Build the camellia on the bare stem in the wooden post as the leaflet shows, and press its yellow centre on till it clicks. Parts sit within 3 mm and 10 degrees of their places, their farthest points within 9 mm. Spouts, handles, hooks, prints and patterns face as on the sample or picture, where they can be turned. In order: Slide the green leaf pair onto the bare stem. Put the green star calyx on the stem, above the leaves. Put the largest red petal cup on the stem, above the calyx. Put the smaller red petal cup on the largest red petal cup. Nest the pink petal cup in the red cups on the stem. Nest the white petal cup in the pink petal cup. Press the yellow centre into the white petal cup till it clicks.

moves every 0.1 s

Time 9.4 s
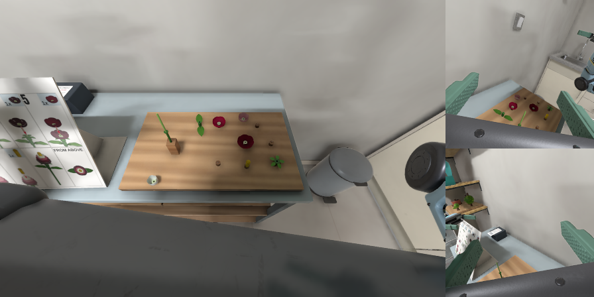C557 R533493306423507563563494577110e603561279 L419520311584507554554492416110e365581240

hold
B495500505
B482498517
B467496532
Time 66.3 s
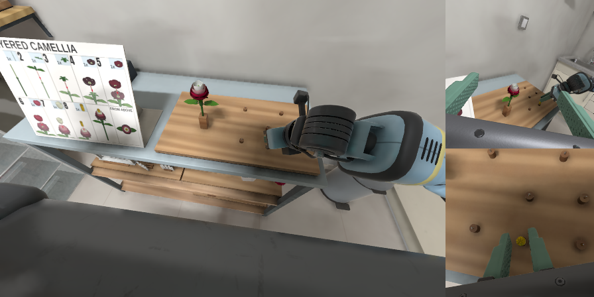C557 R538596322489583554598500519024e615563268 L419520311584507554554492416110e365581240

R500507499
R500502500500500500493
hold
R500500500500500500495
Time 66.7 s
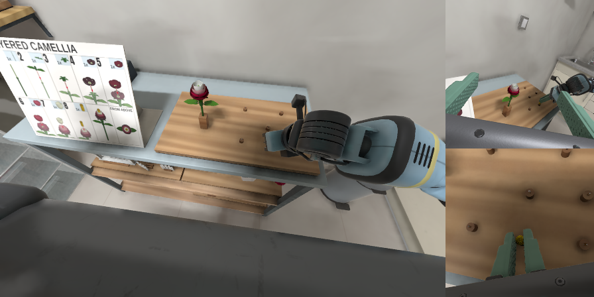C557 R538598322489583554598500519012e615564268 L419520311584507554554492416110e365581240

R500499500
R500492500500500500495
R499484501
R493475503500498500500
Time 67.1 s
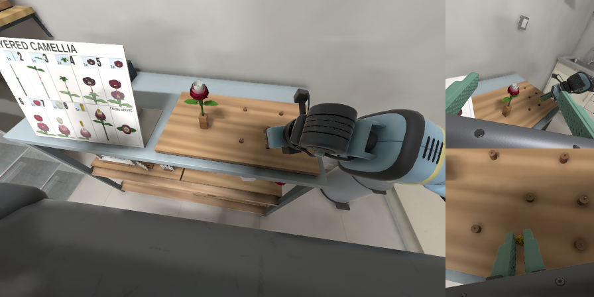C557 R537593322489583554598500519012e615562269 L419520311584507554554492416110e365581240

R484468506500496500500
R473466511500495499500
R464467515500493500500e471480528
R459467516500491500500
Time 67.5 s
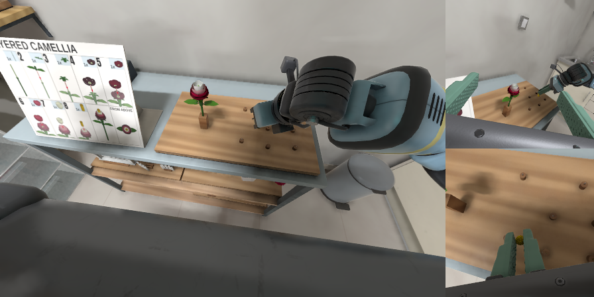C557 R524578328484583553596500528012e606555278 L419520311584507554554492416110e365581240

R459468516500490500500
R459468516500490500500
R459468516501491501500
R459470516501491501500
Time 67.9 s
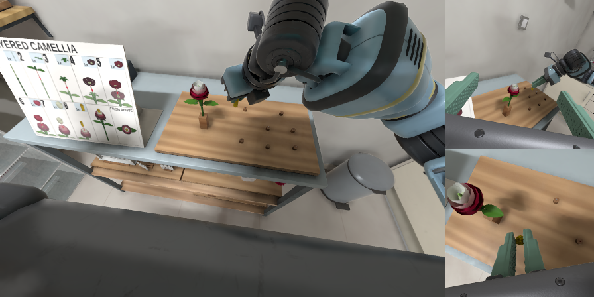C557 R506564335476583550591500542012e590547288 L419520311584507554554492416110e365581240

R460473516500492500500
R462476515500494500500
R464481514501496500500
R473489511501498500500
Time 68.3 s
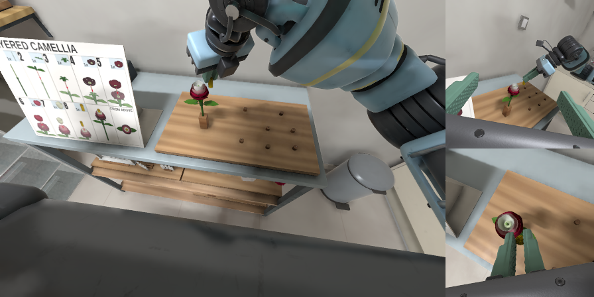C557 R489555341473583548587500550012e574539293 L419520311584507554554492416110e365581240

R483496507
R492499504
hold
hold
R498501501
